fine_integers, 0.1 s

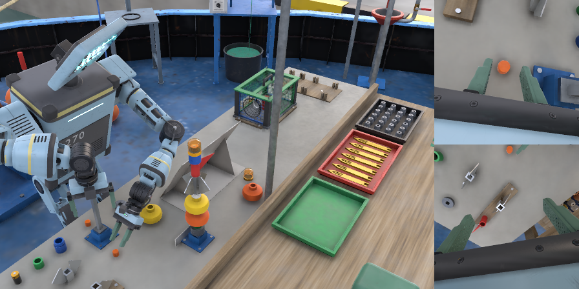R 470 -263 347, 0 1 -100, 56 83 1, 110. L 412 -161 62, -1 -71 -71, -100 1 0, 45. Base. Camera 1379 -828 1300, -48 66 -58, 81 59 0
46956,-26262,34733,-9264,-29986,-127,11000,41215,-16096,6228,17477,-17710,7189,4504,0,0,0

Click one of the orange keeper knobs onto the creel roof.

46951,-26287,34726,-9263,-29987,-131,11000,41399,-17198,3428,17486,-17708,7211,4504,-1,18,0
